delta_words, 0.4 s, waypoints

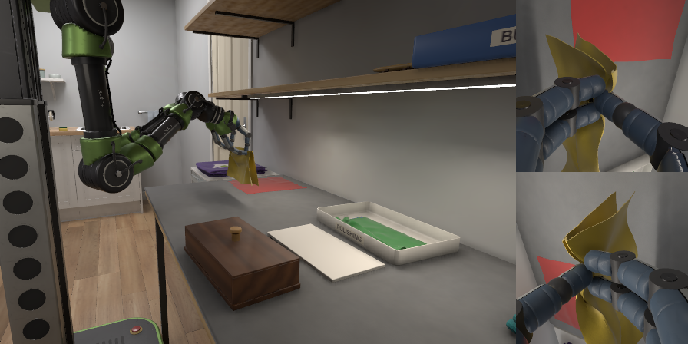R -53 156 1114, 46 87 20, -79 50 -34, 0, tips 0 -16 143, 12 -4 143, -12 -4 145. L -109 150 1272, 46 87 20, 80 -50 34, 0, tips 0 3 144, 12 -6 146, -12 -8 145. Base. Camera 1147, 0 20 98, 100 -1 0

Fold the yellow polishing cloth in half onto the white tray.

R up 1 tipaway 0t500517492i500489493m500486491 L near 1 tipaway 0t500479486i500519490m500516492 B520382501
